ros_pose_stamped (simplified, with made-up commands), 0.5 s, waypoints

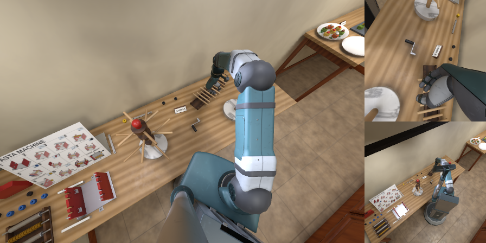R 595 239 1051, 30 -52 -80, -41 69 -60, 17, tips 15 31 124, 24 63 126, 6 63 125. Base. Camera -6 200 1737, 38 19 -90, 45 -89 0
pose: {position: {x: 0.5948, y: 0.2389, z: 1.0509}, orientation: {x: -0.250, y: 0.915, z: -0.307, w: 0.081}}
gripper: {position: 0.0167}
thumb: {thumb_x: 0.0149, thumb_y: 0.0311, thumb_z: 0.1243}
index: {index_x: 0.0241, index_y: 0.0626, index_z: 0.1256}
middle: {middle_x: 0.0061, middle_y: 0.0629, middle_z: 0.1254}
base: {forward: 0.0000, left: 0.0000, turn_left: 0.000}

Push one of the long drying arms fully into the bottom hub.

pose: {position: {x: 0.6010, y: 0.3104, z: 0.9546}, orientation: {x: -0.511, y: 0.799, z: -0.268, w: 0.171}}
gripper: {position: 0.0169}
thumb: {thumb_x: 0.0150, thumb_y: 0.0310, thumb_z: 0.1244}
index: {index_x: 0.0237, index_y: 0.0627, index_z: 0.1257}
middle: {middle_x: 0.0069, middle_y: 0.0634, middle_z: 0.1255}
